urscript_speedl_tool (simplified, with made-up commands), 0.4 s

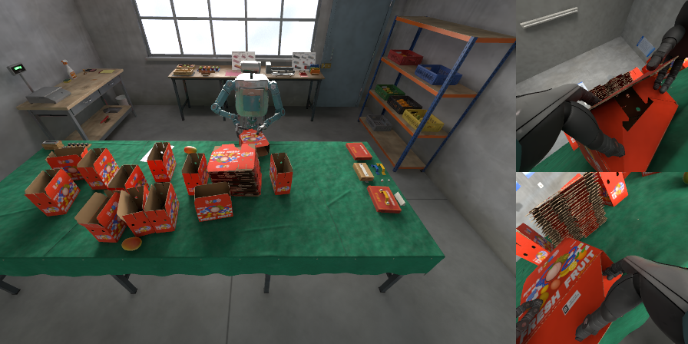R -127 1219 1928, 85 38 -36, -51 42 -75, 96, tips 16 -13 123, 21 106 124, 4 106 125. L 15 1228 1913, -38 65 -65, 19 75 63, 91, tips 16 0 126, 20 -104 125, 4 -108 125. Base. Camera 1322, 1 67 74, 100 -1 0

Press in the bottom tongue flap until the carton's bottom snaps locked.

right: speedl(in_tool([-0.015, 0.030, 0.017, -0.68, -0.35, -0.30]), a=5)
right: rq_move(0)
right: set_thumb([0.000, 0.000, 0.000])
right: set_index([0.000, 0.000, 0.000])
right: set_middle([0.000, 0.000, 0.000])
left: speedl(in_tool([0.000, 0.000, 0.000, 0.00, 0.00, 0.00]), a=5)
left: rq_move(53)
left: set_thumb([0.000, 0.000, 0.000])
left: set_index([0.000, 0.000, 0.000])
left: set_middle([0.000, 0.000, 0.000])
set_base([0.000, 0.000, 0.000])
